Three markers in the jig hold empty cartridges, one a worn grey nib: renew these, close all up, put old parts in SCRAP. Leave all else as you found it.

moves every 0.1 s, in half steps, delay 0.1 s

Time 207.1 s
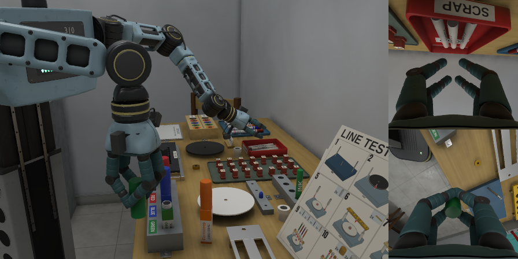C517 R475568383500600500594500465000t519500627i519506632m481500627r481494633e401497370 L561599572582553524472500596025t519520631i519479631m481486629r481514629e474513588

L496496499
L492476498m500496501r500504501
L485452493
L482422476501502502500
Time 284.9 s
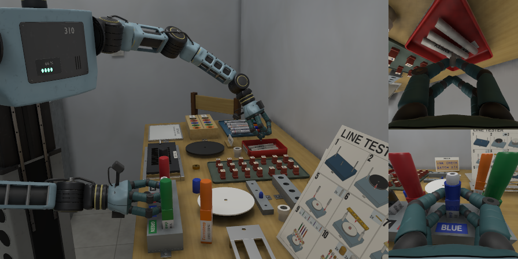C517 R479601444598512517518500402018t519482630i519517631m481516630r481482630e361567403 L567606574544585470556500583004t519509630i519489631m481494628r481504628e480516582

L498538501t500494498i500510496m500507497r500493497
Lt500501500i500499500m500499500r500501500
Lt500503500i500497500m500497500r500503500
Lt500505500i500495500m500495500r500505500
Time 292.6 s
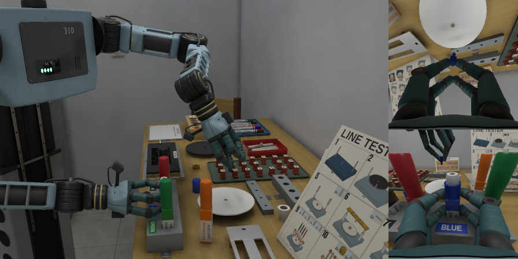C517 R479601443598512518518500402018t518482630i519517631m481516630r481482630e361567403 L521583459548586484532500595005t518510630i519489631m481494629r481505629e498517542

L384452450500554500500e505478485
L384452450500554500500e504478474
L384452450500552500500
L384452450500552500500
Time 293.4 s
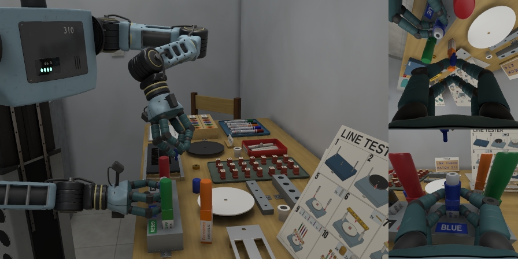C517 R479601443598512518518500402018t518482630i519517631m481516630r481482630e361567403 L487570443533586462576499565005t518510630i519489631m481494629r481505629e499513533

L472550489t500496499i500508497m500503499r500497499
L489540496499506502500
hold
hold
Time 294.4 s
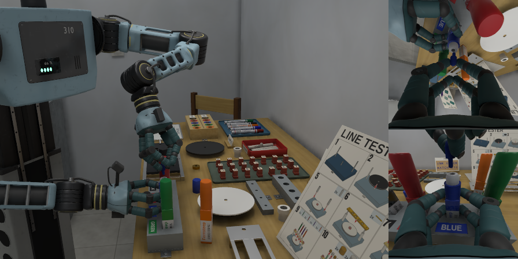C517 R479601443598512518518500402018t518482630i519517631m481516630r481482630e361567403 L482578441529587460581500559007t518511631i519489631m481494629r481506629e498517531

L501512496
L501516498503500505500
L498518499
L498518499
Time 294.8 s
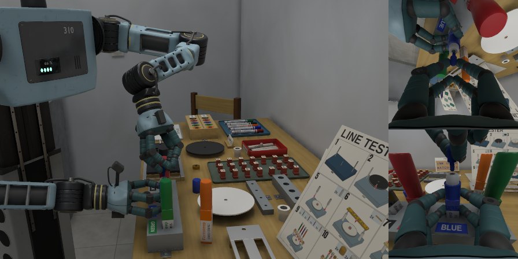C517 R479601443598512518518500402018t518482630i519517631m481516630r481482630e361567403 L483579440527588461581501559007t518511631i519489631m481494629r481506629e498518531

hold
L499508502
hold
hold
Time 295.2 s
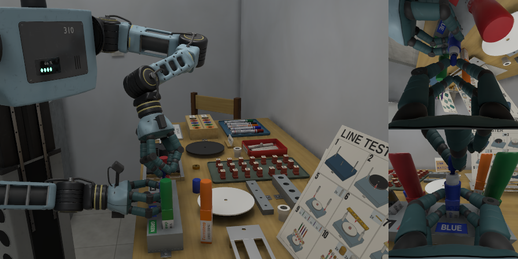C517 R479601443598512518518500402018t518482630i519517631m481516630r481482630e361567403 L482582440527588461581502559007t518511631i519489631m481494629r481506629e498518531

hold
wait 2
Lt500491496i500513495m500509496r500491496
L498500499t500487494i500519491m500515492r500484492
L498506499t500486493i500520490m500516491r500484491
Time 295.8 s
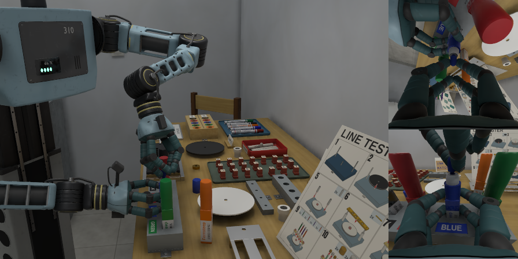C517 R479601443598512518518500402018t518482630i519517631m481516630r481482630e361567403 L483582441527588461581502559006t518511630i519489631m481494629r481506629e498519531

L498512499i500521490r500484491
L498516501
L498518501t500487494
L499520502t500486493i500523488m500518490r500482489
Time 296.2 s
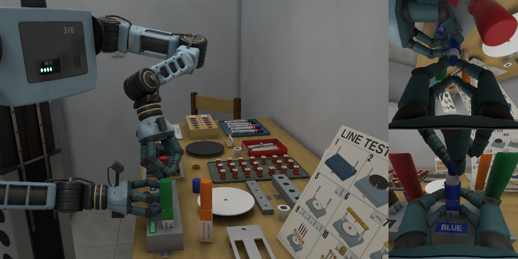C517 R479601443598512517518500402018t518482630i519517631m481516630r481482630e361567403 L482583440527588461581502559005t518510630i519489631m481494629r481505629e498519530

L499524502t501483492i500527485m500522487r500478487e499504496
Lt501480490i500531481m500525483r500474483
Lt501478488i500534477m500529479r500471479
Lt501476486i500537473m500532476r500468475
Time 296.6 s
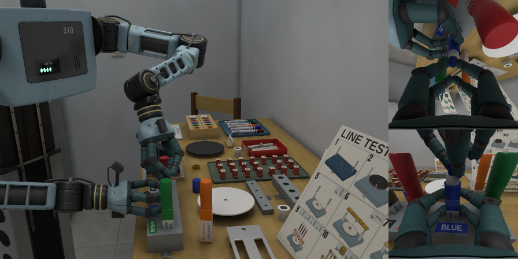C517 R479601443598512517518500402018t518482630i519517631m481516630r481482630e361567403 L483584440527588461581502559003t518509629i519490630m481495629r481505629e498519530

L498518501t501474483i500540469m500534471r500466471
Lm500534472
Lt501474484
hold
L498518501
L498520501
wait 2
L495508503
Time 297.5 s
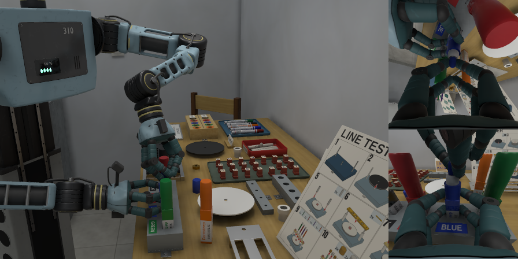C517 R479601444598512518518500402018t518481631i519516630m481516630r481482630e361567404 L483585440527588461581502559000t518506628i519494629m481495629r481505629e498519530

Rt501539477i500450455 L491494508t500479487i500532475
L491492508
L492492506t500504504i500495504m500495503r500505503
Lt501496499i500510495m500512494r500488494
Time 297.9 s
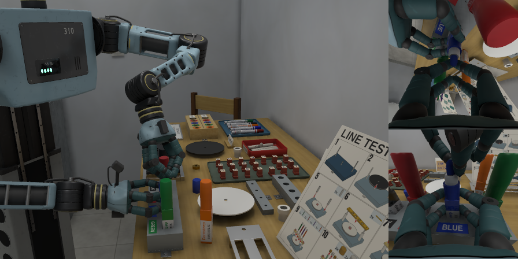C517 R479601444598512518518499402018t518481631i519516630m481516630r481482630e361567404 L483584440527588461581502559000t518505628i519496628m481495629r481505629e498519530

Lt501504503i500496502m500496502r500504502
L494498505500500500500t501495497i500511494m500512494r500488494
Lt501491495i500516491m500517491r500483491
Lt500496497i500510494m500510494r500489494
Lt500506500i500495499m500496499r500504499
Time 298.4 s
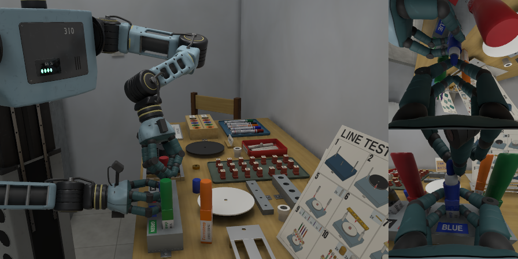C517 R479601444598512518518499402018t518481631i519516630m481516630r481482630e361567404 L483584440527588460581502559000t518506629i519496629m481494629r481506630e498519530

Lt500513502i500486502m500487502r500513502
Lt501514502i500484502m500486502r500514502
Lt501512502i500486502m500489502
Lt500504501i500493501
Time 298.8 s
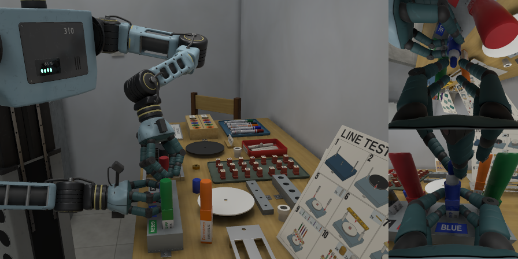C517 R479601443598512518518500402018t518482631i519516631m481516630r481482630e361567403 L483584440527588461581502559023t519520631i519481631m481482631r481517631e498519530

Li500498500
L498496501t500498500i500501500
L498476501
L501452504t500505500i500495500m500494500r500506500
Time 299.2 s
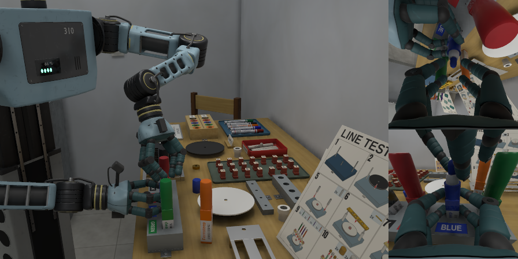C517 R479601443598512518518500402018t518482631i519516631m481516630r481482630e361567403 L483583440527588461581502559025t519520631i519479631m481480631r481520631e498518530

L514428515
L534418531m500494500
L555442559499500498500m500497500r500503500
L572476585
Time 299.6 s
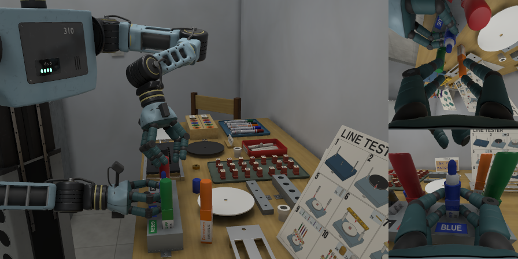C517 R479601443598512518518500402018t518482631i519516631m481516630r481482630e361567403 L487572444527588461581502559035t518526632i519474631m481474631r481525631e499513536

L576512607
L568534619499500498500
L553550627e460504636
L540560629501500496500e452502630
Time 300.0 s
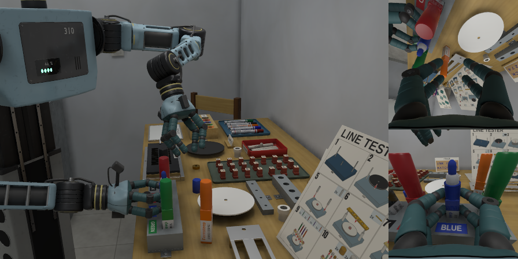C517 R479601443598512518518500402018t518482631i519516631m481516630r481482630e361567403 L498575461528587459581502559036t518526632i519474631m481474631r481526631e496513557

L527568630
L518574627
L510584612501498498500
L505590592
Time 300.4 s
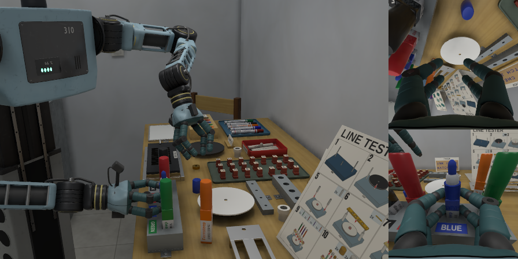C517 R479601443598512518518500402018t518482631i519516631m481516630r481482630e361567403 L502587480529587460581500559036t518526632i519474631m481474631r481526631e487514575

L500588561
L498576533
L498552514
L497528503
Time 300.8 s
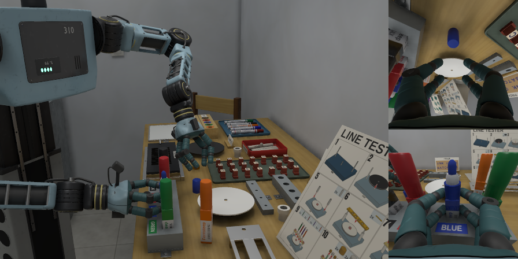C517 R479601443598512518518500402018t518482631i519516631m481516630r481482630e361567403 L502599488529587460581500559036t518526632i519474631m481474631r481526631e483517578

hold
hold
hold
hold
L498516499
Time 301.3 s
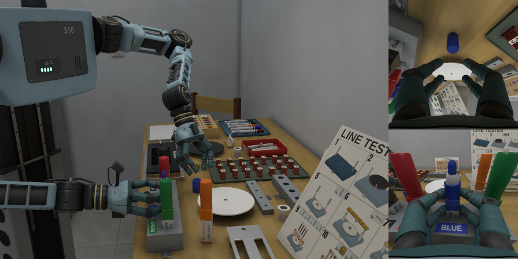C517 R479601443598512518518500402018t518482631i519516631m481516630r481482630e361567403 L502601488530587460580500559036t518526632i519474631m481474631r481526631e484517578

L496532499
L496546499
L496552499
L498550499
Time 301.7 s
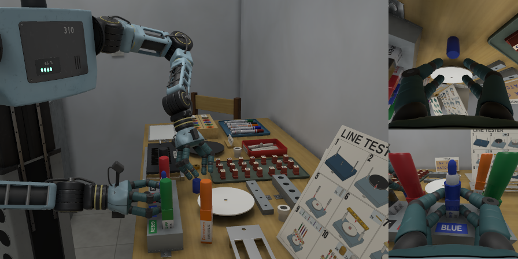C517 R479601443598512518518500402018t518482631i519516631m481516630r481482630e361567403 L502606488530587460580500559036t518526632i519474631m481474631r481526631e484520576

L498546499
L498530499
L498518499
hold
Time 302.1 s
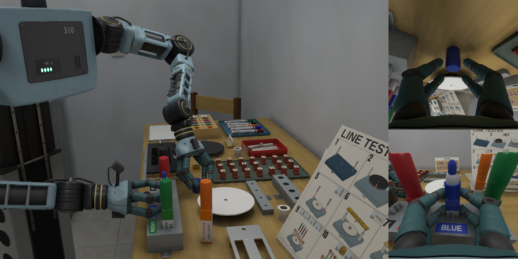C517 R479601443598512518518500402018t518482631i519516631m481516630r481482630e361567403 L502612488530587460580500559036t518526632i519474631m481474631r481526631e485523574

Lt500494500i500505500m500505500r500494500
hold
Lt500494500i500505500m500505500
L498498501t500494500i500505500m500505500r500494500
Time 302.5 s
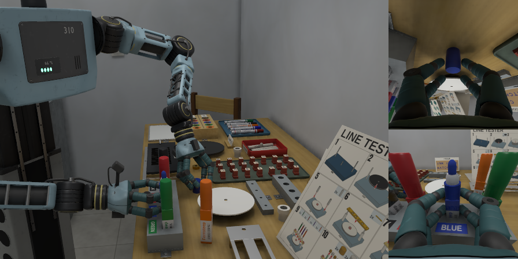C517 R479601443598512518518500402018t518482631i519516631m481516630r481482630e361567403 L502613488530587460580500559026t518520632i519478631m481478631r481521631e485523574

Lt500494500i500505500m500505500r500494500
Lt500499500i500501500m500505500r500494500
Lt500500499m500505500r500494500
Lm500505500r500494500
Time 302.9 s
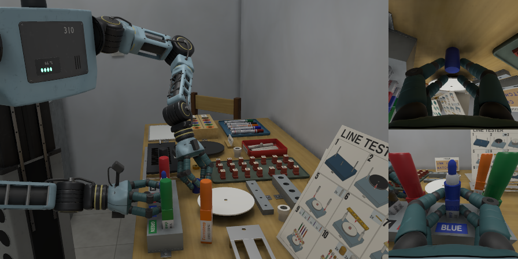C517 R479601443598512518518500402018t518482631i519516631m481516630r481482630e361567403 L502612488530587460580500559024t518519632i519478632m481484631r481515631e485523574

Li500501499m500505500r500494500
Lm500505500r500494500
Lm500505500r500494500
Lm500505500r500494500
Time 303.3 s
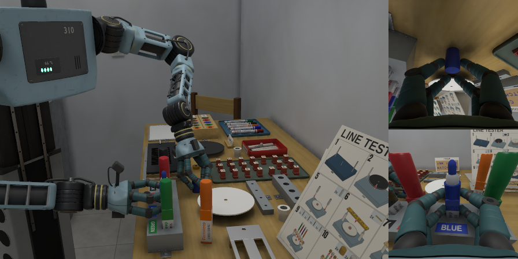C517 R479601443598512518518500402018t518482631i519516631m481516630r481482630e361567403 L502612488530587460580500559025t518519631i519478631m481489631r481508631e485523574

Lm500505500
Lm500505500
Lt500492497i500511496m500511495r500489494
Lt500481492i500528488m500526484r500473482
Lt500479490i500532484m500529479r500469478
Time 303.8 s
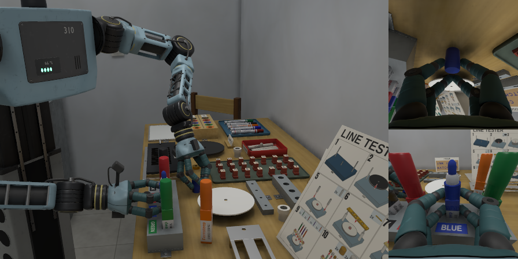C517 R479601443598512518518500402018t518482631i519516631m481516630r481482630e361567403 L502612488530587460580500559021t518517630i519480630m481494631r481504631e485523574

Lt500479491i500532484m500530479r500469478
L498496499t500479491i500533483m500530479r500468477
L498478499t500479490i500534481m500531477r500467475
L498454499t500478489i500536480m500532476r500467474
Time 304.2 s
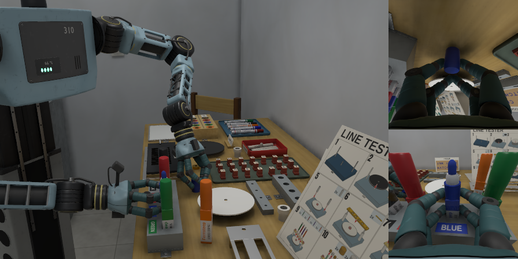C517 R479601443598512518518500402018t518482631i519516631m481516630r481482630e361567403 L502612488530587460580500559019t518515630i519480630m481494630r481504631e485522574

L498420499i500537479m500533475r500466473
L497396497t500477488i500538478m500534474r500465472
L494382486t500475487i500541475m500536470r500462468e495452522
L491378468t500471483i500545468m500540463r500459461
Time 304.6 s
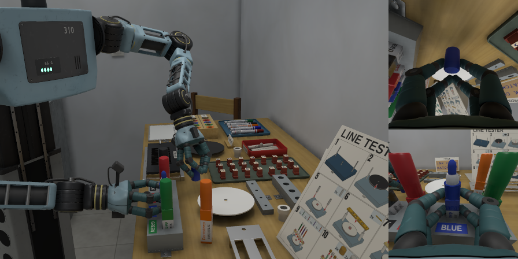C517 R479601444598512518518500402018t518482631i519516631m481516630r481482630e361567403 L502598487530587460580500560018t518515630i519481630m481494630r481504631e483517578

L483388440t500468480i500548462m500543457r500456454
L475400417t500465476i500551456m500545450r500454447
L463412401t500463474i500552451m500546445r500453442
L453418394i500552450
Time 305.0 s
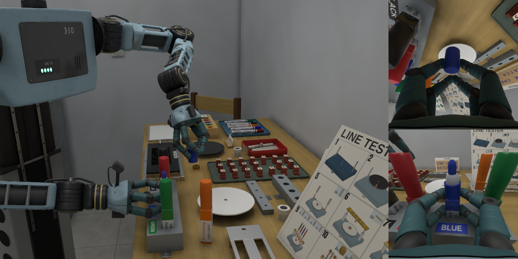C517 R479601443598512518518500402018t518482631i519516631m481516630r481482630e361567403 L499582477530587460580500560017t518514629i519481630m481495630r481503631e488513572

L444424391t501464474
L438432389e550486377
L436440386
L438452383
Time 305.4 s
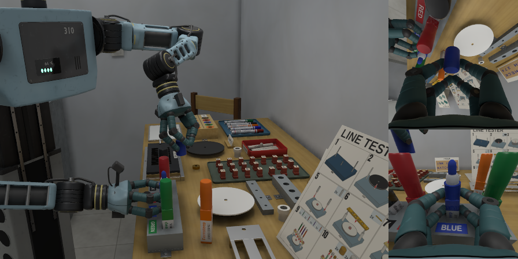C517 R479601443598512517518500402018t518482631i519516631m481516630r481482630e361567403 L491571460530587460580500560017t519514629i519481630m481495630r481503631e497512554

L443472384
L449494394
L463518424
L476534457
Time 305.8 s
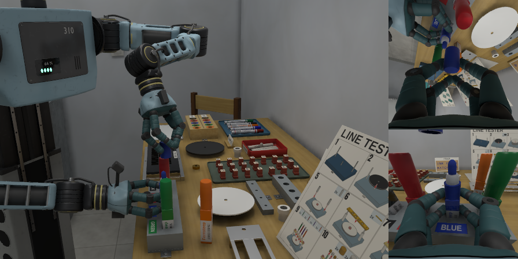C517 R479601443598512518518500402018t518482631i519516631m481516630r481482630e361567403 L483569443530587461580499560017t519514629i519481630m481495630r481503631e499512534

L489532482
hold
hold
L499502502498502499500t499465475i500552449
